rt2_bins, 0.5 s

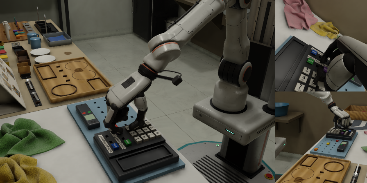R 694 35 75, 1 1 -100, 96 -27 1, 7, tips 24 47 155, 25 87 157, 9 63 96, -14 58 86, -31 57 77. Camera 1192 679 655, -57 -67 -47, -77 64 2

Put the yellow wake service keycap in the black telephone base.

0 83 48 127 128 127 132 243 128 128 128 128 127 127 128 128 133 128 128 131 128 127 134
